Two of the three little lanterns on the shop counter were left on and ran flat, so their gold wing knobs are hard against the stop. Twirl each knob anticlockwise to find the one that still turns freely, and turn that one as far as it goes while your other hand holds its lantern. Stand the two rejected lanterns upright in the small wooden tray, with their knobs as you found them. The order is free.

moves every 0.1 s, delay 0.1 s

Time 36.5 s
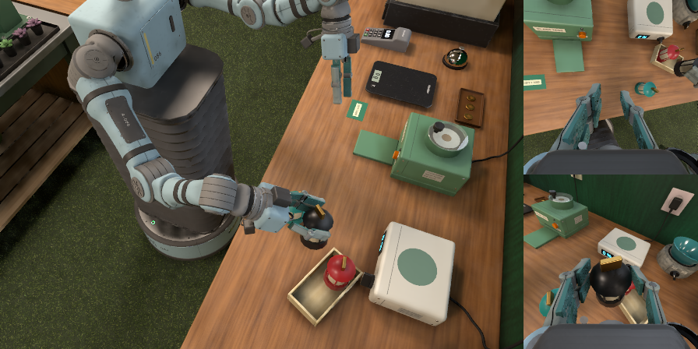C556 R529676333585553504512488401064e439677362 L548661415516591462457472414032e498639469

R500530451506515498500
R502536460504513498500
R502537473502510499500
R501537488501505500500
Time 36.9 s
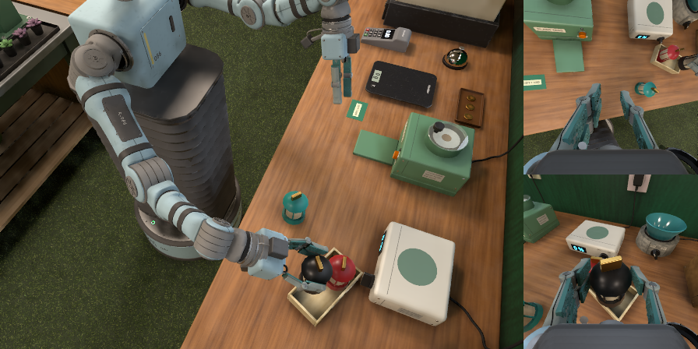C556 R529689312586550493492499400064e439672359 L548661415516591462457472414032e498639469

R501532498
R501524501
R500516501
R500509501
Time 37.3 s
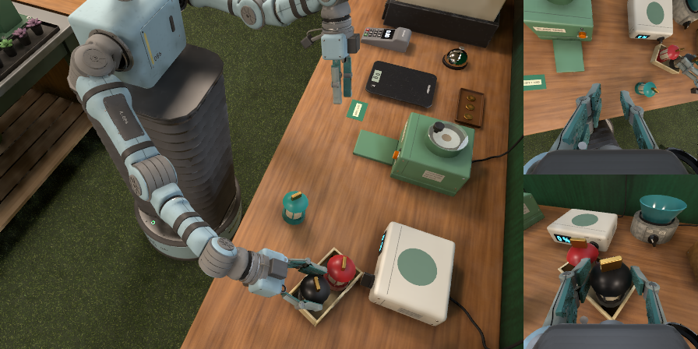C556 R529703309586550490488500401064e440672360 L548661415516591462457472414032e498639469

R500504501
R500501501
hold
hold
hold
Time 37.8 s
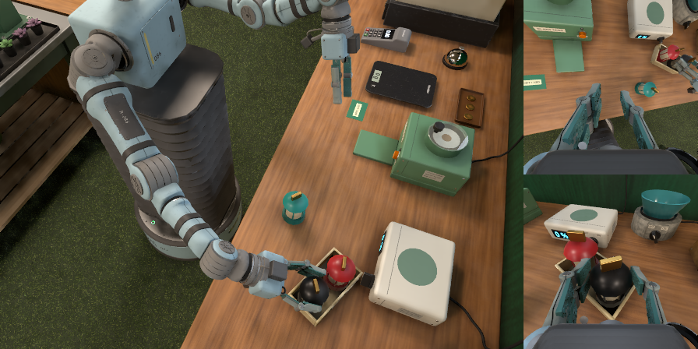C556 R529705309586550489488500401064e441672361 L548661415516591462457472414032e498639469

R500500501500500500514
hold
hold
hold
R500499500
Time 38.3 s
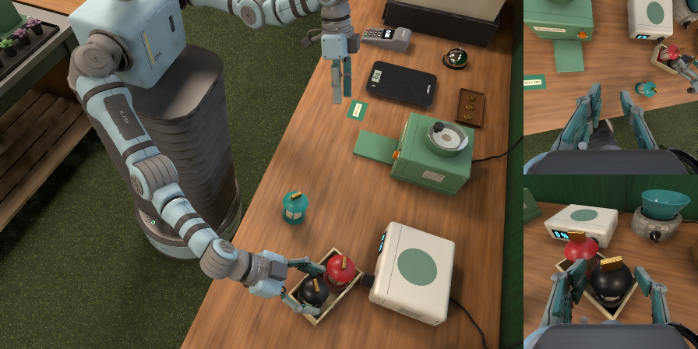C556 R529705309586550489488500401078e441673361 L548661415516591462457472414032e498639469

R498496500
R494492501
R488486502
R483478503
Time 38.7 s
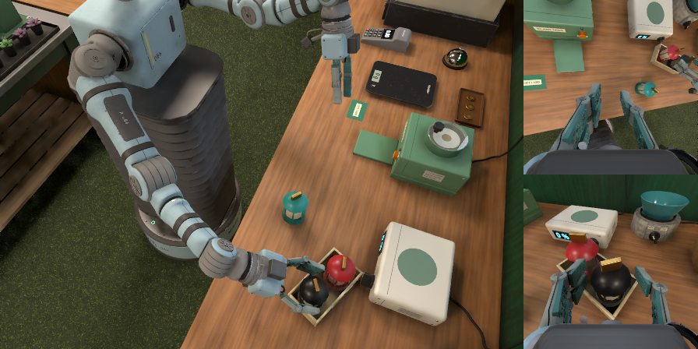C556 R528704309586550489488500401078e439674360 L548661415516591462457472414032e498639469

R478470504
R475465505
R477465505
R479467504
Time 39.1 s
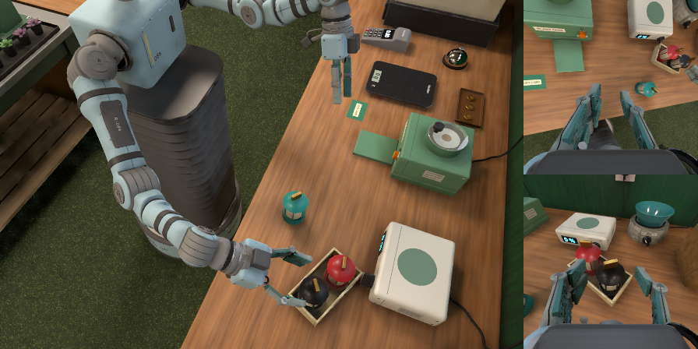C556 R519692310586550488487500401078e428679357 L548661415516591462457472414032e498639469

R485475503
R491485502
R496493501
hold
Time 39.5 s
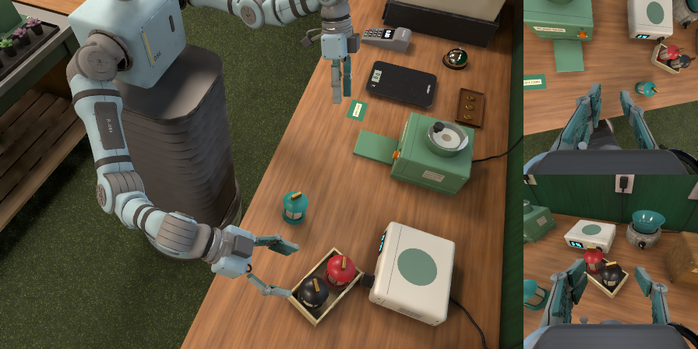C556 R512681311586550489487500401078e422677354 L548661415516591462457472414032e498639469

hold
hold
hold
hold
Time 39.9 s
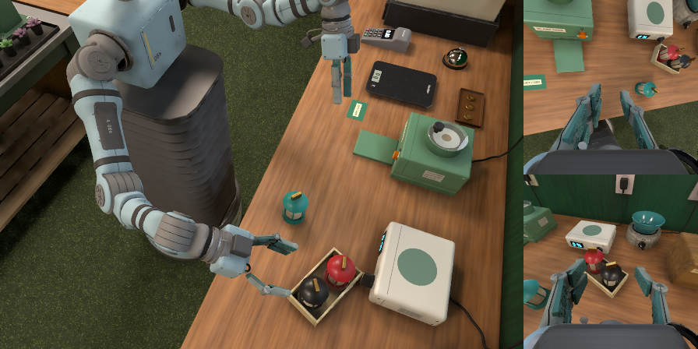C556 R512680311586550489488500401078e421677353 L548661415516591462457472414032e498639469

hold
hold
hold
hold
